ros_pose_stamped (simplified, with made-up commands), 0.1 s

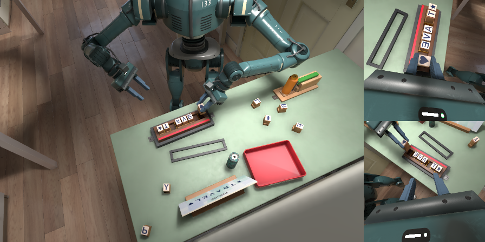R 453 -178 219, 19 64 -74, 96 -28 1, 45. L 441 62 117, 29 -56 -78, -89 -47 0, 28. Base. Camera 951 71 884, -49 -10 -87, -9 99 -7
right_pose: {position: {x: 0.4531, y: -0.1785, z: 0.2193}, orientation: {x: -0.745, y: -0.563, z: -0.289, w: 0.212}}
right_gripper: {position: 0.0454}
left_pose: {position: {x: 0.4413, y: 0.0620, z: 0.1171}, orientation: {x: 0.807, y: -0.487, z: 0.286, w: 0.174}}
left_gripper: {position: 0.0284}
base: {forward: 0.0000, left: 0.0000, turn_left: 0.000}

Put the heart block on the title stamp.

right_pose: {position: {x: 0.4531, y: -0.1785, z: 0.2193}, orientation: {x: -0.745, y: -0.563, z: -0.288, w: 0.213}}
left_pose: {position: {x: 0.4413, y: 0.0620, z: 0.1131}, orientation: {x: 0.807, y: -0.487, z: 0.286, w: 0.174}}
left_gripper: {position: 0.0205}
base: {forward: 0.0001, left: -0.0002, turn_left: 0.000}
